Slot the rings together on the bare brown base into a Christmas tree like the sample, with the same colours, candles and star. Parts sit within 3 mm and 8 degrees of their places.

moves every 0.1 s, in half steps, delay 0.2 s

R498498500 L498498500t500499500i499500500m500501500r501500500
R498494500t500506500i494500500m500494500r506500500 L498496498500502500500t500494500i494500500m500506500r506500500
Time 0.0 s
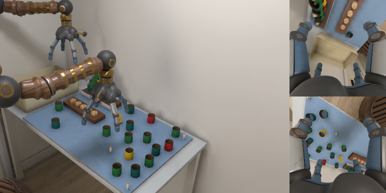C530 R468689523500600500446500584195t500390679i609500679m500609679r391500679e390623454 L397669650500600500554500416195t500610679i610500679m500390679r390500679e293605662

R498490498t500512500i489500500m500489500r511500500 L500492494500506500500t500489500i488500500m500512500r512500500
R496482498500498500500t500511500i489500500m500489500r511500500 L506488490500512500500t500489500i489500500m500511500r512500500
R494474500500496500500t500508500i489500500m500489500r511500500 L510488484500520500500t500492500i489500500m500511500r511500500
R492470500500490500500t500505500i489500500m500489500r511500500 L514492478500528500500t500494500i489500500m500511500r511500500
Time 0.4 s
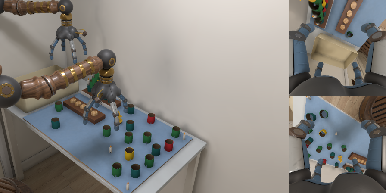C530 R468688523500600500446500584181t500400679i600500679m500600679r400500679e390623454 L398668649500600500551500414181t500601679i600500679m500400679r400500679e294605662

R488470502500484500500t500505500i489500500m500489500r511500500 L518492476500534500500t500495500i489500500m500511500r511500500
R486474500500480500500t500506500i489500500m500489500r511500500 L522492474500536498500t500494500i489500500m500511500r511500500e534476510
R484476502500478500500t500507500i489500500m500489500r511500500 L522494472500536498500t500493500i489500500m500511500r511500500e534476510
R482480504500478500500t500508500i489500500m500489500r511500500 L522494472500534500500t500492500i489500500m500511500r511500500e536478504
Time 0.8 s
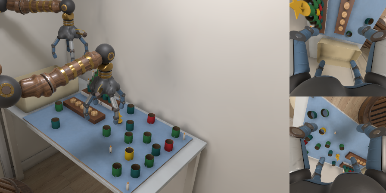C530 R467681524500600500437500577157t500409679i585500679m500585679r415500679e391622451 L402666644500600500527500404156t500591679i585500679m500415679r415500679e300600664

R482480504500480500500t500509500i489500500m500489500r511500500 L522494472500534500500t500491500i489500500m500511500r512500500e536480502
R482482502500480500500t500509500i489500500m500489500r511500500 L522494470500536500500t500491500i488500500m500512500r512500500
R482484502500478500500t500509500i488500500m500488500r512500500 L522494470498536500500t500491500i488500500m500512500r512500500
R484486502500478502500t500509500i488500500m500488500r512500500 L522494472498534498500t500491500i488500500m500512500r512500500
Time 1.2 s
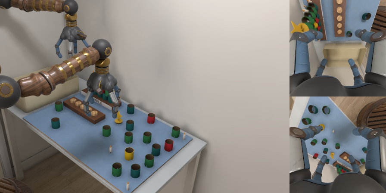C530 R463677524500600500425500566132t500420679i571500679m500572679r428500679e391621449 L408665638499600501500501400131t500580679i571500679m500429679r430500679e307596665

R484486502500480502500t500509500i488500500m500488500r512500500 L522496474500534498500t500491500i488500500m500512500r512500500
R486488502500484500500t500511500i487500500m500487500r513500500 L520496474500534500500t500489500i488500500m500512500r512500500e536478498
R488490502500486500500t500512500i487500500m500487500r513500500 L518496474500534500500t500488500i487500500m500513500r513500500e536478498
R488492502500488500500t500512500i487500500m500487500r513500500 L516494478500530498500t500488500i487500500m500513500r513500500e530482498
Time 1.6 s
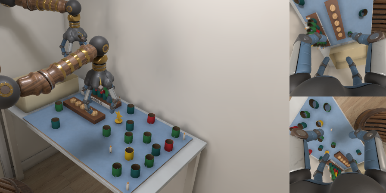C530 R460675525500600500416500554105t500433679i557500679m500557679r443500679e392620447 L413665631500600500473500404104t500567679i556500679m500444679r444500679e314592664

R490492500500490500500t500513500i487500500m500487500r513500500 L512496484500524498500t500487500i488500500m500512500r511500500
R494492500500494500500t500513499i494500499m500494499r506500499 L506496488500516500500t500487500i494500500m500506500r506500500
R496494502500496500500t500513499i493500499m500493499r507500499 L502496492498510500500t500487500i496500500m500504500r503500500
R496496502t500513500 L500498496498506500500t500498499i495500499m500505499r505500499
